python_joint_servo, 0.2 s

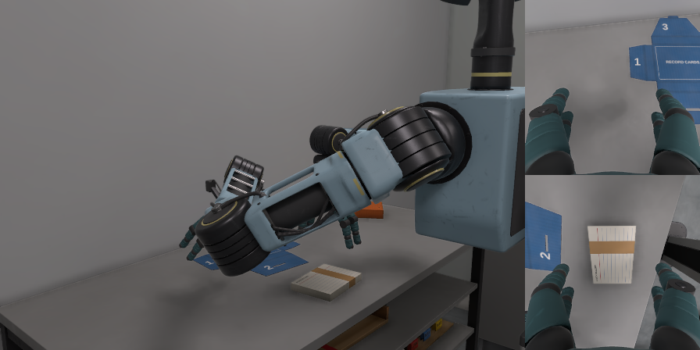R joints 75 28 -83 107 -102 94 71, 413 -47 123, 0 0 -100, -99 -11 0, 112, tips 19 -66 131, 19 66 131, -19 66 131, -19 -66 131. L joints 53 35 -60 97 -144 73 -44, 606 138 107, 57 -7 -82, -13 -99 0, 112, tips 19 66 131, 19 -66 131, -19 -66 131, -19 66 131. Torso joints 702. Base. Camera -268 865 496, 68 -70 -20, -72 -70 -1
right.servo_j([1.314, 0.486, -1.442, 1.864, -1.788, 1.637, 1.243])
right.gripper.move(0.112)
right.move_thumb(0.019, -0.066, 0.131)
right.move_index(0.019, 0.066, 0.131)
right.move_middle(-0.019, 0.066, 0.131)
right.move_ring(-0.019, -0.066, 0.131)
left.servo_j([0.919, 0.614, -1.049, 1.687, -2.515, 1.275, -0.774])
left.gripper.move(0.112)
left.move_thumb(0.019, 0.066, 0.131)
left.move_index(0.019, -0.066, 0.131)
left.move_middle(-0.019, -0.066, 0.131)
left.move_ring(-0.019, 0.066, 0.131)
torso.move(0.702)
base.move(0.000, 0.000, 0.000)

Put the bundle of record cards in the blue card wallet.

right.servo_j([1.301, 0.487, -1.453, 1.860, -1.804, 1.622, 1.240])
left.servo_j([0.912, 0.614, -1.053, 1.680, -2.520, 1.263, -0.774])
left.gripper.move(0.104)
left.move_thumb(0.019, 0.056, 0.131)
left.move_index(0.019, -0.056, 0.131)
left.move_middle(-0.019, -0.056, 0.131)
left.move_ring(-0.019, 0.056, 0.131)
